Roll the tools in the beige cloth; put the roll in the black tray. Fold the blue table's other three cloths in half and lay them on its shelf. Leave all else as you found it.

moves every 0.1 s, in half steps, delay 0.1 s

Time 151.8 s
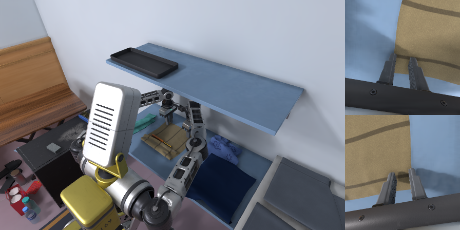C539 R518717472493600506565500576024e519662397 L488717501503600498434500425024e420668475

hold
hold
hold
hold
R500504500 L500502500
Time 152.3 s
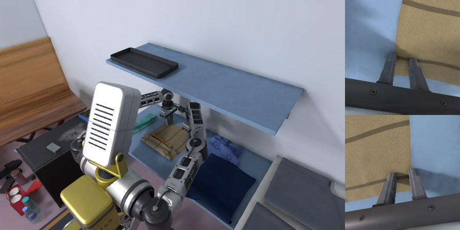C539 R518718472493600506565500576024e519662397 L488718501503600498434500425024e420669475

R500506500 L500504500
R500506500 L500504500
R500506500 L500504500
R500508500 L501506501
R500508500500500500495 L500506500500500500496
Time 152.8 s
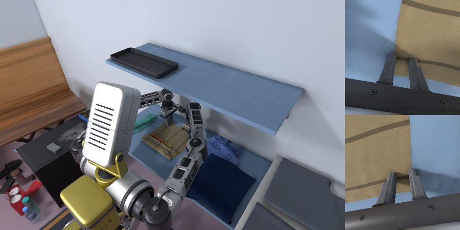C539 R518718472493600506565500576024e519663397 L488718501503600498434500425024e420669475

R499506499 L499506499
R497506497500500500496 L497508497500500500492
R497508497 L497508497
R497508497500500500496 L497508497499500501497
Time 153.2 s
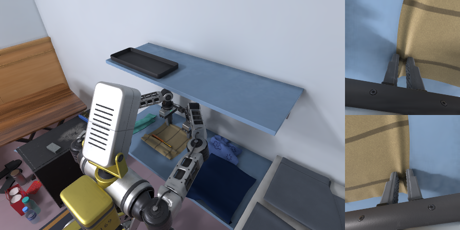C539 R518718472494600506565499576015e520662396 L488718501503600498434501425015e419669476

R497508497 L497508497
R497508497499500501497 L497508497500500500497
R496508496 L496508496
R496508496499500501497 L497508497499498501497
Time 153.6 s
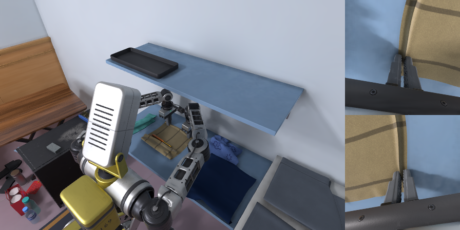C539 R517718471494600507565499576006e521662396 L487718500503600498434501425007e418669476

L497508497
R497508497 L497508497
R496508496 L496510496
hold
